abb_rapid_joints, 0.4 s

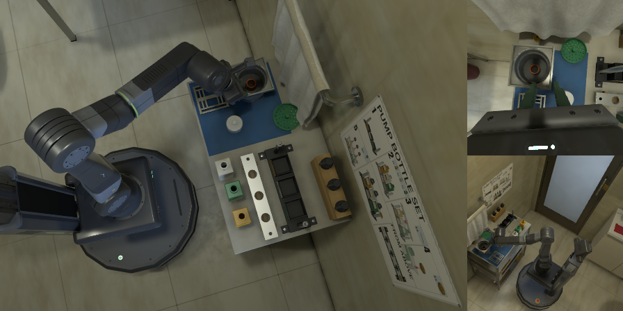R joints -33 16 88 -10 54 -156, 528 190 897, 39 9 -91, 22 -97 0, 34. Torso joints 218. Camera 417 -222 1984, 4 20 -98, 97 -22 0
MoveAbsJ [-32.9,16.0,87.9,-9.8,54.0,-155.9], vmax, fine, tool0;
g_MoveTo 33.9;
Set_torso [218.5];

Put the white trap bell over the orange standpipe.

MoveAbsJ [-28.9,6.1,109.7,-15.3,31.4,-155.7], vmax, fine, tool0;
